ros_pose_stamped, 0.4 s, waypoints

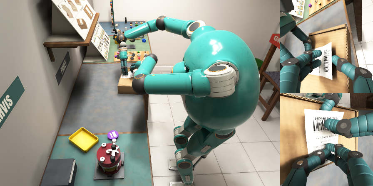R 478 -292 81, -16 53 -83, 1 85 53, 0, tips 0 1 143, 12 7 146, -12 6 146. L 409 -287 101, 45 -54 -71, -85 -2 -53, 20, tips 0 19 145, 12 -18 147, -12 -18 147. Base. Camera 302 842 838, 5 -77 -63, -100 -7 0
right_pose: {position: {x: 0.4783, y: -0.2918, z: 0.0805}, orientation: {x: 0.018, y: -0.958, z: -0.277, w: 0.078}}
right_gripper: {position: 0.0000}
right_thumb: {thumb_x: 0.0000, thumb_y: 0.0006, thumb_z: 0.1434}
right_index: {index_x: 0.0115, index_y: 0.0066, index_z: 0.1463}
right_middle: {middle_x: -0.0115, middle_y: 0.0064, middle_z: 0.1457}
left_pose: {position: {x: 0.4094, y: -0.2874, z: 0.1009}, orientation: {x: 0.603, y: -0.701, z: 0.380, w: 0.006}}
left_gripper: {position: 0.0198}
left_thumb: {thumb_x: 0.0000, thumb_y: 0.0191, thumb_z: 0.1454}
left_index: {index_x: 0.0115, index_y: -0.0178, index_z: 0.1471}
left_middle: {middle_x: -0.0115, middle_y: -0.0179, middle_z: 0.1465}
base: {forward: 0.0000, left: 0.0000, turn_left: 0.000}

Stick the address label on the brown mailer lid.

right_pose: {position: {x: 0.4774, y: -0.2915, z: 0.0769}, orientation: {x: 0.018, y: -0.958, z: -0.274, w: 0.081}}
right_thumb: {thumb_x: 0.0000, thumb_y: 0.0019, thumb_z: 0.1431}
right_index: {index_x: 0.0115, index_y: 0.0026, index_z: 0.1446}
right_middle: {middle_x: -0.0115, middle_y: 0.0022, middle_z: 0.1444}
left_pose: {position: {x: 0.3920, y: -0.2688, z: 0.1142}, orientation: {x: 0.603, y: -0.701, z: 0.380, w: 0.006}}
left_gripper: {position: 0.0200}
left_thumb: {thumb_x: 0.0000, thumb_y: 0.0188, thumb_z: 0.1455}
left_index: {index_x: 0.0115, index_y: -0.0179, index_z: 0.1470}
left_middle: {middle_x: -0.0115, middle_y: -0.0182, middle_z: 0.1466}
